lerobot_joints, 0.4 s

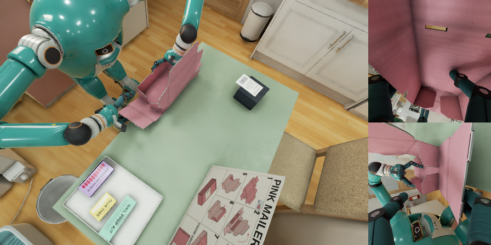R joints 39 93 -6 115 -32 57 -72, 434 -191 84, 1 89 -45, 0 -45 -89, 89, tips 0 -53 146, 12 53 147, -12 53 147. L joints 141 67 -109 113 -44 49 55, 435 39 31, -21 -48 -85, 97 -1 -23, 80, tips 0 49 145, 12 -48 146, -12 -49 147. Torso joints 306. Base. Camera 764 -424 717, -15 41 -90, 84 53 10
{"right_j1.pos": 39.5, "right_j2.pos": 92.9, "right_j3.pos": -5.7, "right_j4.pos": 115.5, "right_j5.pos": -32.1, "right_j6.pos": 57.5, "right_j7.pos": -71.7, "right_grip.pos": 70, "right_thumb_x.pos": 0.0, "right_thumb_y.pos": -52.8, "right_thumb_z.pos": 145.6, "right_index_x.pos": 11.5, "right_index_y.pos": 53.0, "right_index_z.pos": 146.7, "right_middle_x.pos": -11.5, "right_middle_y.pos": 53.2, "right_middle_z.pos": 146.6, "left_j1.pos": 141.3, "left_j2.pos": 67.5, "left_j3.pos": -108.8, "left_j4.pos": 113.2, "left_j5.pos": -44.3, "left_j6.pos": 49.2, "left_j7.pos": 55.2, "left_grip.pos": 63, "left_thumb_x.pos": 0.0, "left_thumb_y.pos": 48.7, "left_thumb_z.pos": 144.8, "left_index_x.pos": 11.5, "left_index_y.pos": -48.1, "left_index_z.pos": 146.4, "left_middle_x.pos": -11.5, "left_middle_y.pos": -48.8, "left_middle_z.pos": 146.6, "t1.pos": 306.3, "forward.pos": 0.0, "left.pos": 0.0, "turn_left.pos": 0.0}

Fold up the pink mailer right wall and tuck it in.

{"right_j1.pos": 62.2, "right_j2.pos": 88.2, "right_j3.pos": -17.7, "right_j4.pos": 115.2, "right_j5.pos": -38.7, "right_j6.pos": 57.6, "right_j7.pos": -57.0, "right_grip.pos": 69, "right_thumb_x.pos": 0.0, "right_thumb_y.pos": -52.5, "right_thumb_z.pos": 145.8, "right_index_x.pos": 11.5, "right_index_y.pos": 51.8, "right_index_z.pos": 146.8, "right_middle_x.pos": -11.5, "right_middle_y.pos": 51.4, "right_middle_z.pos": 146.7, "left_j1.pos": 139.9, "left_j2.pos": 66.7, "left_j3.pos": -108.8, "left_j4.pos": 112.1, "left_j5.pos": -43.0, "left_j6.pos": 50.2, "left_j7.pos": 54.4, "left_grip.pos": 64, "left_thumb_x.pos": 0.0, "left_thumb_y.pos": 50.5, "left_thumb_z.pos": 145.3, "left_index_x.pos": 11.5, "left_index_y.pos": -47.4, "left_index_z.pos": 146.4, "left_middle_x.pos": -11.5, "left_middle_y.pos": -48.5, "left_middle_z.pos": 146.5, "t1.pos": 306.0, "forward.pos": 0.1, "left.pos": 0.0, "turn_left.pos": 0.0}
